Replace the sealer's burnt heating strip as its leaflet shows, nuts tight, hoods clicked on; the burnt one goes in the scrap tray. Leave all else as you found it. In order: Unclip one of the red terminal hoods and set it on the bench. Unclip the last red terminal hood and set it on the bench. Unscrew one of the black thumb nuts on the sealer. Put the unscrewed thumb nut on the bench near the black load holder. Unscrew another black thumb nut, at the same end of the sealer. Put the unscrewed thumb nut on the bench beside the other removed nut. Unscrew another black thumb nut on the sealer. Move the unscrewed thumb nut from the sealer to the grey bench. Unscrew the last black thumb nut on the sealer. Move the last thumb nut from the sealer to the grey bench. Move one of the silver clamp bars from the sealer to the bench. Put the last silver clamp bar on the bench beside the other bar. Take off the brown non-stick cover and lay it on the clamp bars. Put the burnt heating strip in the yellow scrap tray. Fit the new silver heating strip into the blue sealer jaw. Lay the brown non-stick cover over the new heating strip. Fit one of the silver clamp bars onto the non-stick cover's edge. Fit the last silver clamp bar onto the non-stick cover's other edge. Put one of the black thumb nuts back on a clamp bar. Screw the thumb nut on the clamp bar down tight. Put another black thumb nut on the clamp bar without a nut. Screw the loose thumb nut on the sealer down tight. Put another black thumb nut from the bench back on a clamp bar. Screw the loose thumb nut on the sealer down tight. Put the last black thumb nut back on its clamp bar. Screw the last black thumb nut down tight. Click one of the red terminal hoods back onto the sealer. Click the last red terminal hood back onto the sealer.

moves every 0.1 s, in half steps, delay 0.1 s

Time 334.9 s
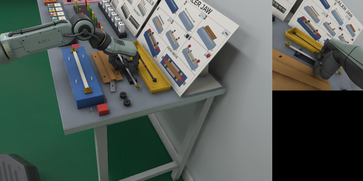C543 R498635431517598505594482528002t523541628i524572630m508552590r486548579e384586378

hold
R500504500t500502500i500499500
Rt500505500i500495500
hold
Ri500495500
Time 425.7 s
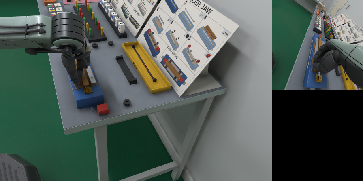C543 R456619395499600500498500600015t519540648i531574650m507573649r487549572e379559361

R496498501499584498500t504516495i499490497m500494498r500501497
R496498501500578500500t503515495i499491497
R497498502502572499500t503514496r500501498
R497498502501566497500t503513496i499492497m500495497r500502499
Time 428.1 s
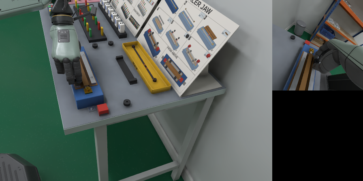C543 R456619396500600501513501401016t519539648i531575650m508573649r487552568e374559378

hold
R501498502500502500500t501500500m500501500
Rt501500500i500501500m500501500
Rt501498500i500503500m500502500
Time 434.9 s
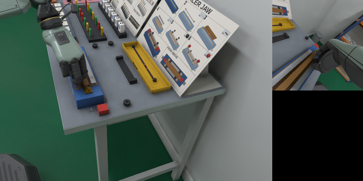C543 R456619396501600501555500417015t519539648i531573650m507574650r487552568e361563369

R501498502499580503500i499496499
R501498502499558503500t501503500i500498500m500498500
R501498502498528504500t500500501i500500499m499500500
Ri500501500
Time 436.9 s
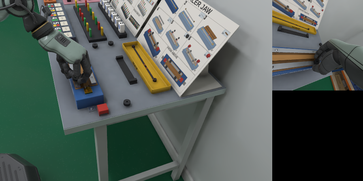C543 R455619396499600499598500481026t520533649i531578650m508579650r487549580e348564361

R499500498502448499500
R501500497502450499500
R502500499502452499500
R502500499500452500500
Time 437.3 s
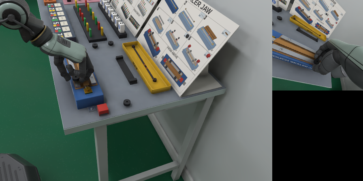C543 R455619395500600500598500521026t520533649i531578650m508579650r487549580e345564359

R502500499500452500500
R499500498501450502500
R499500498501448502500
R502500499500444500500
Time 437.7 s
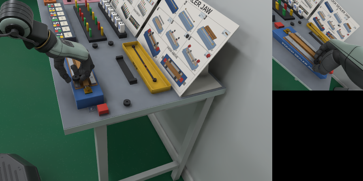C543 R455619395500600500582500557026t520533649i531578650m508579650r487549580e348564360

R502500499500442500500
R502500499501436502500
R502500499501428502500
R502500499499422503500
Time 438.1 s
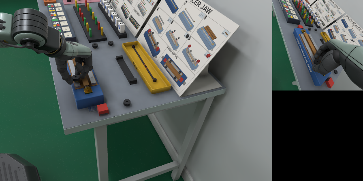C543 R455619395501600500547500588026t520533649i531578650m508579650r487549580e358564361

R502500499498418501500
R502500499498414501500
R502500499499412503500t500501500i500499500m500499500
R503500501499412503500t500504500i500496500m500495500
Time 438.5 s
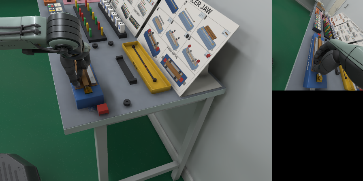C543 R456619395501600500484500599026t520533649i531578650m508579650r487549580e377560361

R503500501498412504500t500505500i500495500m500494500
R501498502498434504500t500505500i500495500
R500498500498472501500t499500500i499499500m500499500
R499500498498494501500t501509497i499494498m499495497r500500498
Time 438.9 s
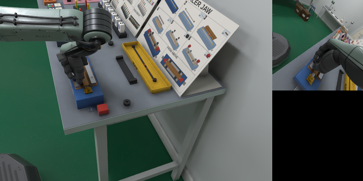C543 R456619395500600501435500576018t520538649i531575651m508574651r487549580e395552365

Rt502520493i498489496m499490495r500500496
Rt502521493i498488496m499490495
R499498498498522501500r500500496
R497498499500558500500t503520493m500490496r500500497
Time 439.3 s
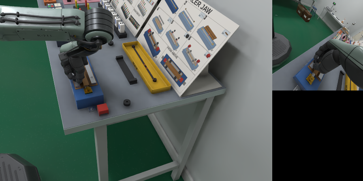C543 R456620395500600500436500577014t519540648i531574650m508572649r487549576e396551365

R497498499499580498500r500500497
R497498499499584498500t503523492i498488496m500489495r500501497
R497498499502584499500t504525490i498487495m499487494r500501497
R497498499502582499500t505527490i498486495r500501497
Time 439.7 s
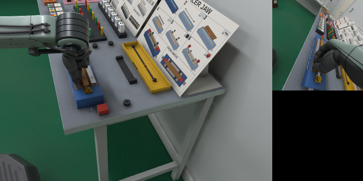C543 R456620395499600499490501599014t518540648i531573650m508573649r487549572e381558362

R497498499499580498500t505525490i498487495r500501497
R498498501499576498500t506524491i497488496r500501497
R498498501501572497500t506523491i497489496m500488494
R498498501501568497500t507522492r500501499
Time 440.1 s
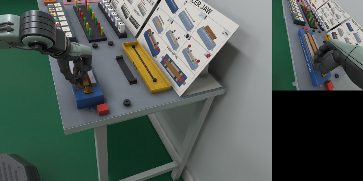C543 R456620395499600500548501588013t517540648i531573649m507573649r487551568e362563361

R498498501499562498500
R500498500499558498500t508521493m499488495
R500498500499554498500t509522492
R500496500499550498500m499487494
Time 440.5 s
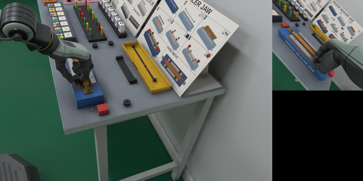C543 R455620395499600500582501557014t515540647i531573649m508574649r487551568e350564360

R500498500499548498500
R500498500499548498500t511523492
R500496500499546498500
R498496501500546500500
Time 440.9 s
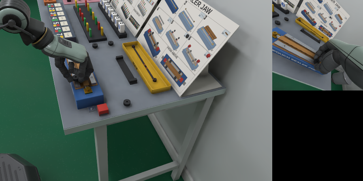C543 R455620395500600500597500524013t514541647i531573649m507573649r487551568e345564359

R499498503500548500500t513524492i497488496
R501498504500550500500
R499496503500552500500t515523492m500490496
R501498502498556501500
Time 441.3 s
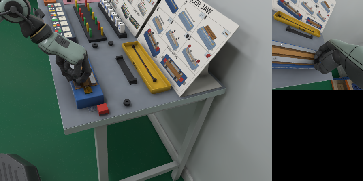C543 R455620395500600501599500487012t513541647i531573649m507572649r487551568e345564359

R501498502498560501500t516521493i497489496m500490496
R500498500498564501500t511520493i498491497
R500498500498548501500t511519493
R499498498500522500500i498492497
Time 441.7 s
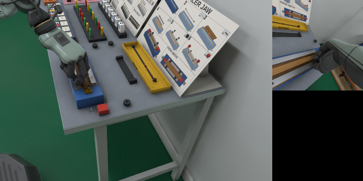C543 R456619396500600500584500446013t517540648i531572649m508574650r487551568e353564363

hold
hold
R501500497498526501500t512521493i497491497m500487495
R501500497499550503500
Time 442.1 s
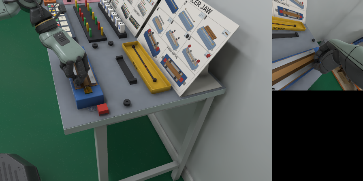C543 R456619396501600500580500440013t517540648i531571649m508574650r487551568e354564365

R499500498501558502500
R499500498500556500500
R498500497498536501500t514521493i497492497m499487494
hold
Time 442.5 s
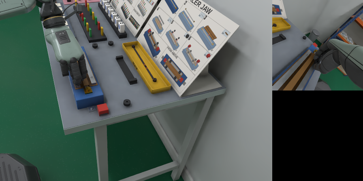C543 R456619396501600500551499414014t515539648i531571649m509575650r487551568e364562371

Rt516521493i498493497
hold
Rt510517494i498492497m499493497
R504500502t502506499i499496499m500499500
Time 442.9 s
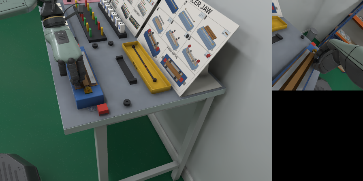C543 R455619395500600500549500413014t519539648i531574650m508570648r487551568e365562372

Rt499500500i500499500m500503501
Rt499499500i499500500m501503501
Rt501499500i500501500m501503500
Rt501499500
Rt501497500i500503500m500504500
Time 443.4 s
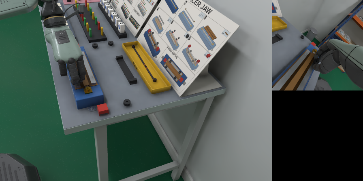C543 R455619395500600500549500413018t517537648i530575650m508573649r487551568e365562372

Rt501496500i500504500m500506501
Rt501496500
Ri500501500m500503500r500499502
Rt501499500r500498506
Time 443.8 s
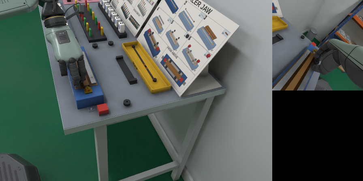C543 R456619396500600500549500413026t518533648i531579650m508579650r487551568e365562373

Rr500499506
Rr500499507
Rt501500500i500501500r500499506
Rr500499505
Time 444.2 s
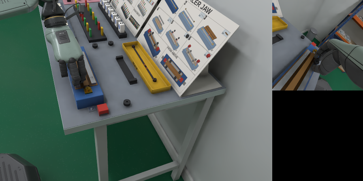C543 R456619396500600500549500413027t519533648i530579650m508580649r487550574e365562373

R500496500m500500501
R502478499
R506462498500494500500t500498500i500502500m500502500r500500501
R524466494500476500500m500502500
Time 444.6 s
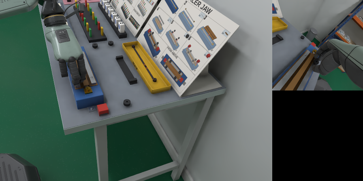C543 R456617396500600500549500413028t519533648i531580650m508580650r487549579e365562373

R543478486500458500500
R555488481500450500500
R557496482500448500500
R557500482502446499500
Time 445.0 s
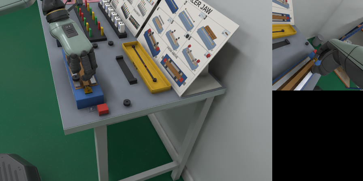C543 R464612393500600500571500429032t519531648i531582650m508582650r487549580e365562370

R557500484501446497500
R557500484501446497500
R556500483502446499500
R556500483502448499500
